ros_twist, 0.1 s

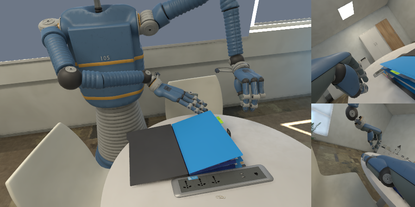R 326 434 742, 4 30 -95, 64 72 25, 46, tips 92 165 119, 47 229 154, 8 245 163, -30 231 155. L 562 705 874, 57 -8 -82, -81 11 -57, 5, tips 27 -59 198, 41 -90 199, 11 -91 200, -18 -64 106. Camera 1268 176 1388, -85 9 -51, 14 99 -7

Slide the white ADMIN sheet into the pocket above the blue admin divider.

right_twist: {linear: {x: -0.001, y: 0.011, z: -0.044}, angular: {x: 0.00, y: 0.00, z: 0.00}}
right_gripper: {position: 0.046}
right_thumb: {thumb_x: 0.000, thumb_y: 0.000, thumb_z: 0.000}
right_index: {index_x: 0.000, index_y: 0.000, index_z: 0.000}
right_middle: {middle_x: 0.000, middle_y: 0.000, middle_z: 0.000}
right_ring: {ring_x: 0.000, ring_y: 0.000, ring_z: 0.000}
left_twist: {linear: {x: 0.000, y: 0.000, z: 0.000}, angular: {x: 0.00, y: 0.00, z: 0.00}}
left_gripper: {position: 0.005}
left_thumb: {thumb_x: 0.000, thumb_y: 0.000, thumb_z: 0.000}
left_index: {index_x: 0.000, index_y: 0.000, index_z: 0.000}
left_middle: {middle_x: 0.000, middle_y: 0.000, middle_z: 0.000}
left_ring: {ring_x: 0.000, ring_y: 0.000, ring_z: 0.000}
